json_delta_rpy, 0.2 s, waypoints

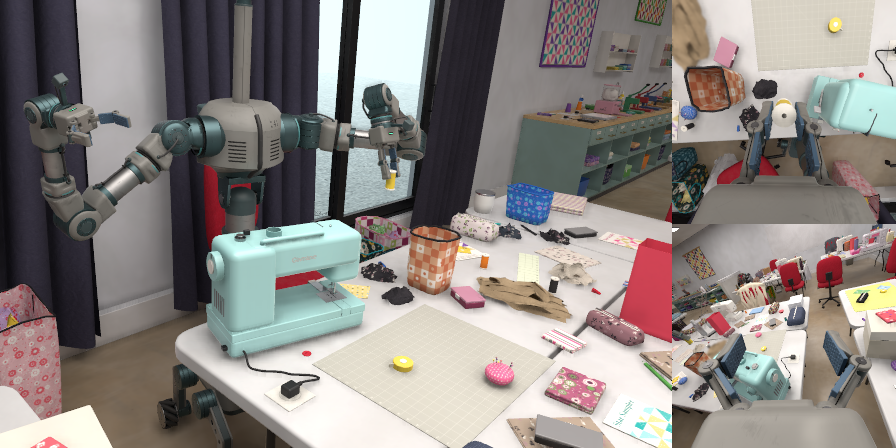R 357 -476 550, 89 45 -7, 42 -87 -26, 96. L 430 264 416, 35 6 -93, 14 -99 -1, 27. Base. Camera 1610 -759 793, -77 55 -33, 56 83 7

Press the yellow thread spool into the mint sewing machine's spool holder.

{"right": {"position": {"x": -0.1, "y": -0.2, "z": 0.0}, "rotation": {"roll": 0.0, "pitch": 0.0, "yaw": 0.1}}, "left": {"position": {"x": 0.5, "y": -55.2, "z": 0.8}, "rotation": {"roll": -0.5, "pitch": -0.1, "yaw": -5.0}, "grip": 0.00}, "base": {"forward": 0.0, "left": 0.1, "turn_left": 0.0}}
